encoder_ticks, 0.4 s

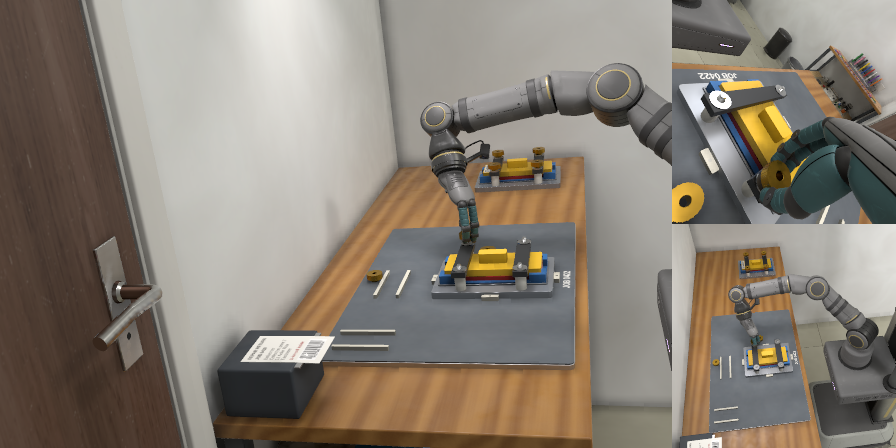R joints 45 51 47 63 -1 94 -113, 496 -74 837, 0 0 -100, -31 95 0, 22, tips 12 21 104, 20 56 105, 5 56 105. Torso joints 389. Base. Camera 285 1287 1338, 30 -90 -31, -95 -27 -14
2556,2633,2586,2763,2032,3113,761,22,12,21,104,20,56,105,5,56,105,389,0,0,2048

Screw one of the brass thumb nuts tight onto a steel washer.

2732,2376,2575,3144,2260,2650,1096,7,13,35,100,20,51,104,5,50,103,389,0,0,2048
